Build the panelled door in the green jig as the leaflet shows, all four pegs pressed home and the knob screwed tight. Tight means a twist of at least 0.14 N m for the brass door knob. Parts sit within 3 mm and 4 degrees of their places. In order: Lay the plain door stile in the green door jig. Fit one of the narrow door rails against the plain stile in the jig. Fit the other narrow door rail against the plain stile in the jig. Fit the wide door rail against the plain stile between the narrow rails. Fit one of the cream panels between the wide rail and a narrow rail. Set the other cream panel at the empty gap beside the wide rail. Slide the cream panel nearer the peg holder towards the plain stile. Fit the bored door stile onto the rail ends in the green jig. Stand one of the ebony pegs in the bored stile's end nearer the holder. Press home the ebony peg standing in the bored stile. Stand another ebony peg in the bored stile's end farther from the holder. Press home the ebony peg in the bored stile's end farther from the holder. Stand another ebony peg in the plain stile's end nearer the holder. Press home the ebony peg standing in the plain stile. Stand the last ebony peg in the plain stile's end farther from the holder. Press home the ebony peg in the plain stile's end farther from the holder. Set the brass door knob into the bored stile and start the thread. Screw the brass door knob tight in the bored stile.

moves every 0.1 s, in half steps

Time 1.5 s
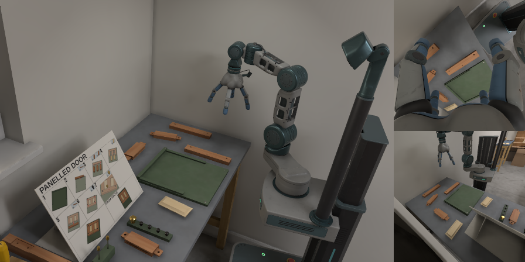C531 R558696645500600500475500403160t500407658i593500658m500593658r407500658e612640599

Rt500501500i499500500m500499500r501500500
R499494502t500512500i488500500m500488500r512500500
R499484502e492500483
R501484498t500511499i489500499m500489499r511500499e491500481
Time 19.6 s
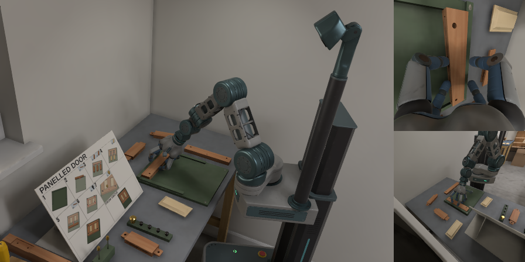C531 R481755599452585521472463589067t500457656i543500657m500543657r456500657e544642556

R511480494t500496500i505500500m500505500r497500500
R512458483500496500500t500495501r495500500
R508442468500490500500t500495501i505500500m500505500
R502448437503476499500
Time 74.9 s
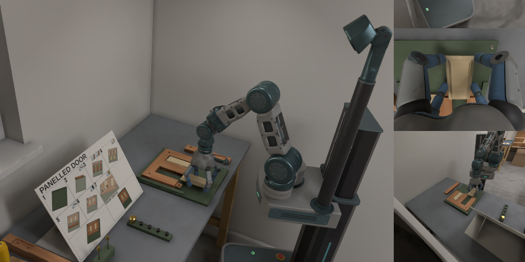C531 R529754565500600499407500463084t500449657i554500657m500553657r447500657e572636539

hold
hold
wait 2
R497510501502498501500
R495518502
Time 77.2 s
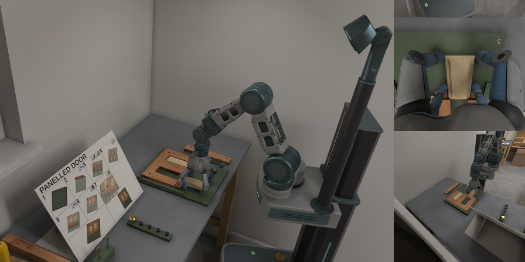C531 R526759566500600500408500462094t500444657i560500657m500557657r443500657e566639542

R503476497499500502500t500498500
R507464490495500515500i498500500
R512460479489498530500t500499500
R517464466481498542500
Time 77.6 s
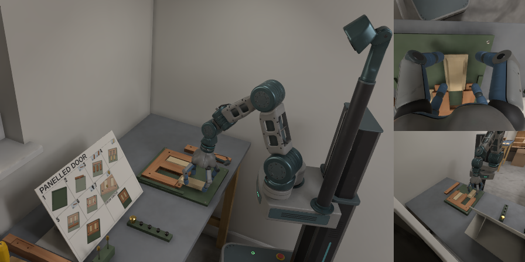C531 R527751563485599495409484461096t500443657i559500657m500557657r443500657e575635539

R520472461477500551500
R516488465478500549500r499500500
R509502475482500540500
R492514494488500526500
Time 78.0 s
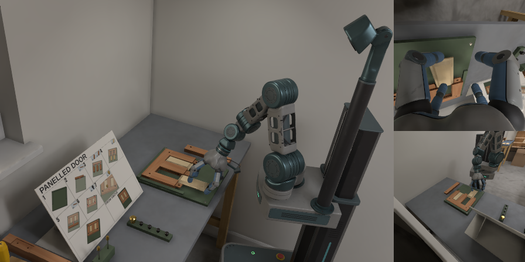C531 R529749556454587482420451466096t500443657i558500657m500558657r443500657e586632542

R478518510493500515500
R464514517
R456506520
R451502522e476514513
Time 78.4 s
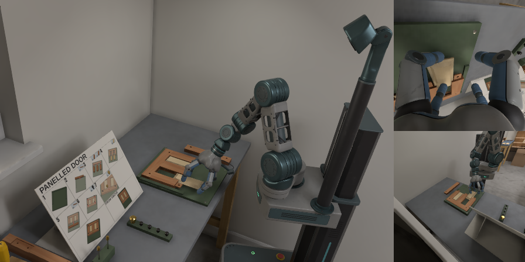C531 R521751560451585480422447467096t500443657i558500657m500558657r442500657e580636549

R451500522t500500501
R452500520
R452500520
R451500522
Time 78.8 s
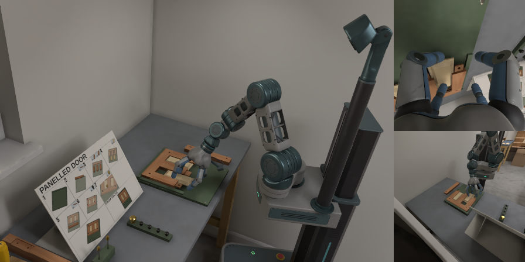C531 R510751564452585480422448467095t500443658i558500657m500558657r442500657e575638552

R453500521
R459502519
R465500515
R474500510t500499500
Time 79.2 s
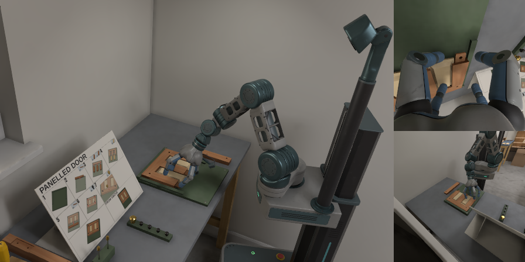C531 R502751568452585480422448467095t500443658i558500657m500558657r442500657e569641555

R484500506
R492500503
hold
hold
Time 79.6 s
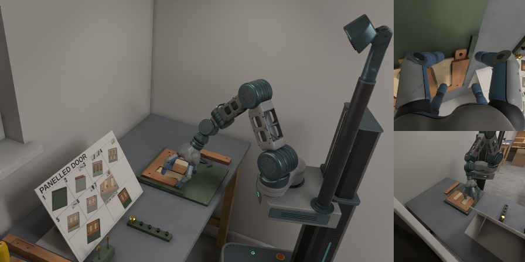C531 R500751568451585480422447467096t500443658i558500657m500558657r442500657e568641555

hold
hold
R500502500
Rt500499499
R501504498
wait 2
R508492497
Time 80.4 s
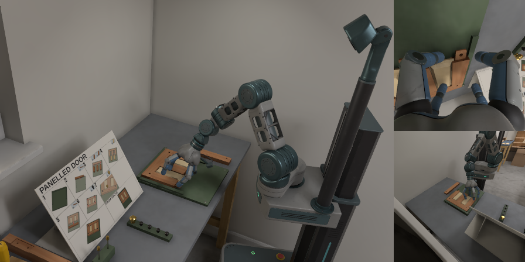C531 R500752568451585480422447467095t500443657i558500657m500558657r442500657e568641555

R516480494500502500500t500505501i494500500m500494500r506500500
R516460498498508499500t500507501i493500500
R515450507495516496500t500504500m500494500r506500500
R521460522488534492500t500504500i496500500m500496500r504500500
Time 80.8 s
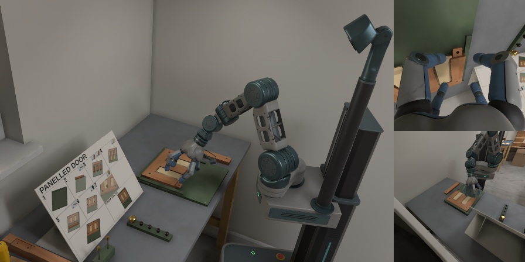C531 R504744568451585482419448472085t500448657i553500657m500553657r447500657e573637551

R527478537483550488500t500505500i495500500m500495500r505500500
R529488542482558487500i495500500m500495500r505500500
R528490541481560489500t500502500
R529492542482562492500t500505499i491500499m500490499r510500499
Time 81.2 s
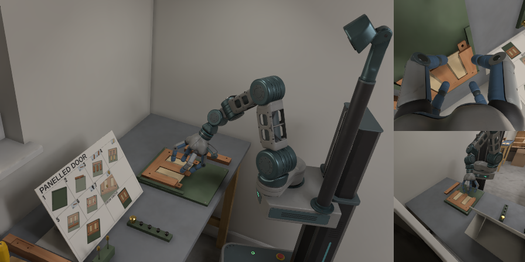C531 R510740576452587490412454514076t500453657i548500657m500548657r452500657e577634548

R529492542482562492500t500501500i499500500m500499500r501500500
R529492542483562494500
R528494541483560494500
R529494542482560496500t500499500
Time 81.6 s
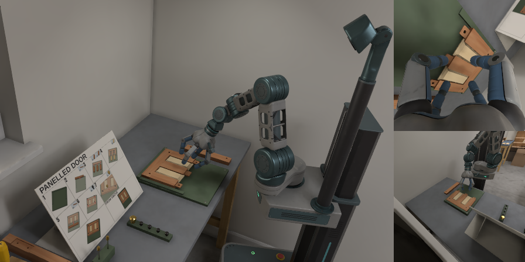C531 R516739586454589500427462558073t500454657i546500657m500546657r454500657e579632547

R529496542481562498500
R529496544482562501500
R529496542482562501500
R529498542482562501500
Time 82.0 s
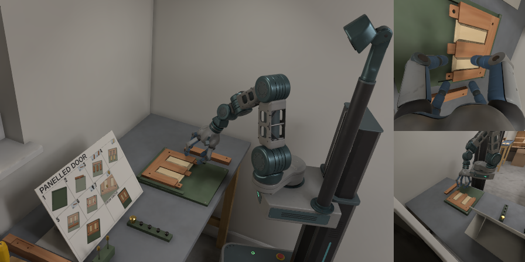C531 R523738595456590509462473589074t500453657i547500657m500546657r454500657e580631547

R528498541483562503500
R528498541482562505500
R529498544482560505500
R529500544482560505500
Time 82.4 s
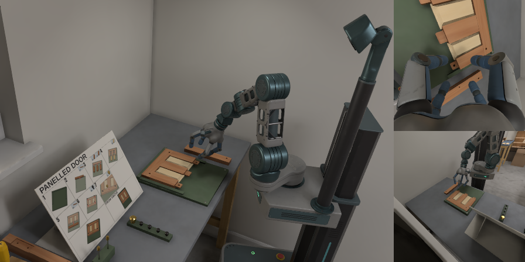C531 R529738604459590516507486599074t500453657i547500657m500546657r454500657e580630548

R528500541483562508500
R528500541483562508500e504502511
R529500542482560510500
R529500542484560510500
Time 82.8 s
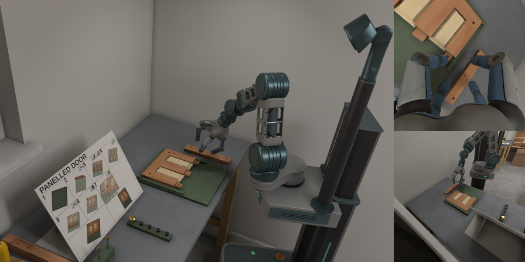C531 R535738613462590522550500586074t500453657i547500657m500546657r454500657e580630551

R529502544484562510500
R528502541486562511500
R528502539487558514500
R523500532489546510500
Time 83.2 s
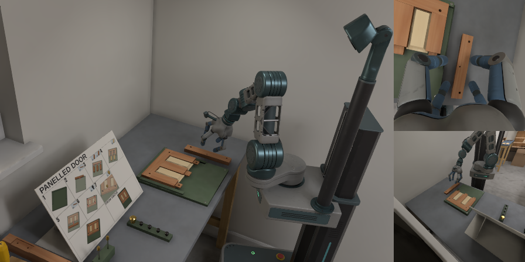C531 R541738623466590528582514555074t500453657i547500657m500546657r454500657e579630555

R516500523492532507500
R508500512497518503500
R503500503499506502500
hold
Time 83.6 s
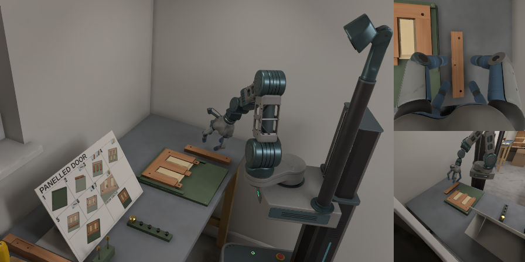C531 R543738626467590530589519540074t500453657i547500657m500546657r454500657e579630556

hold
hold
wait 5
R500498500
hold
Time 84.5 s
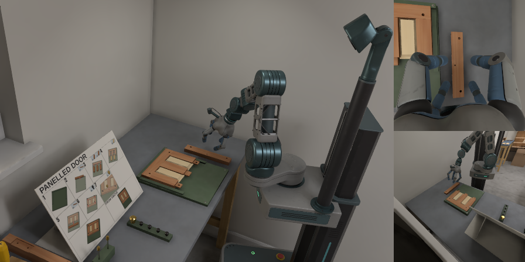C531 R543738626467589530589519541074t500453657i547500657m500546657r454500657e579630556

hold
hold
R497510503494500493500
R493522506489500486500
R488540512479500478500
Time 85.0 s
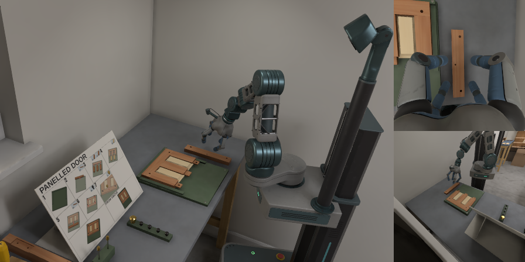C531 R543740626471592526590517540074t500453657i547500657m500546657r454500657e577631559

R484554515472500470500
R481562518471500467500
R484562517473500468500
R489554510479500478500
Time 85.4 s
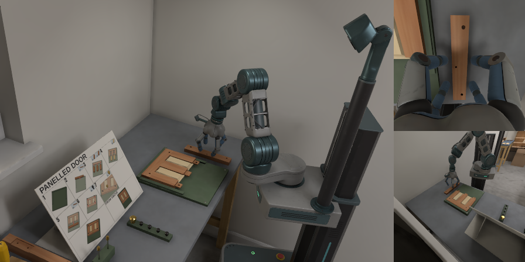C531 R540753629494600506592504538074t500453657i547500657m500546657r454500657e565638577

R493546506488500488500
R499536502496500494500
R500526500499500497500t500505500i496500500m500495500r505500500
R500514500
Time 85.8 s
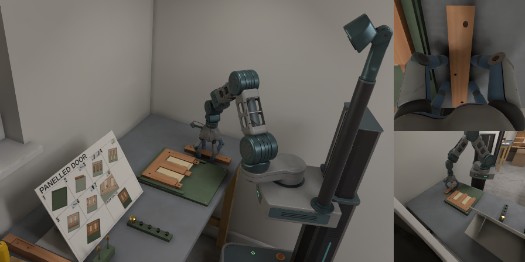C531 R539761629500600500593500538073t500454657i546500657m500546657r454500657e560643585

Ri496500500m500495500
R500500500t500505500i496500500m500495500r505500500
Ri496500500m500495500r505500500
Rt500499500i499500500m500501500r499500500
Rt500502499i496500499m500495499r504500499
Rt500505498i491500497m500490497r509500497
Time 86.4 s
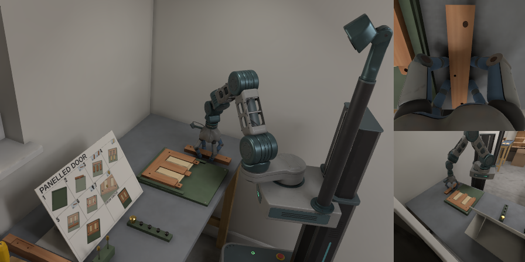C531 R539762630500600500593500538063t500459657i542500657m500542658r459500657e560644585

Rt500508497i487500496m500486496r513500496
Rt500507498i488500497
hold
Ri490500498m500489497r511500497
hold
R500498500
R500486500
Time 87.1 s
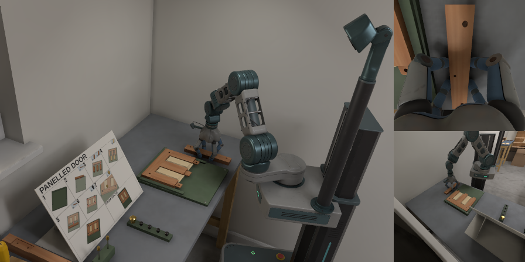C531 R539762630500600500593500538060t500461656i540500657m500539657r460500657e560644585

R499472497500498500500
R497454483501484503500
R491440465502468505500
R487444446504454506500
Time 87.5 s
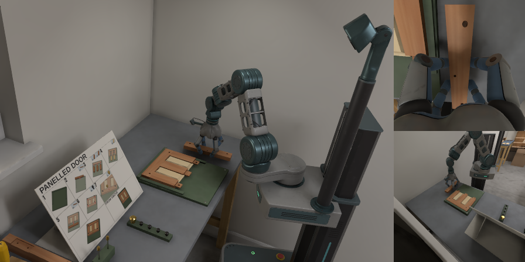C531 R538753626498600501588501548060t500461656i540500657m500539657r460500657e563639578

R484458433506442507500e525476421
R482468428508438506500
R482472428509436504500
R481480430506436501500
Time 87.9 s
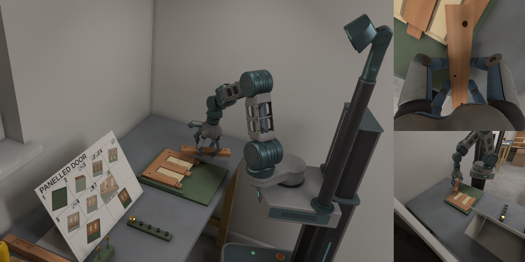C531 R535745611492600505557500582060t500461656i540500657m500539657r460500657e569633561

R481490430505436498500
R479498429503436497500
R479504429501436494500
R481512430500438491500
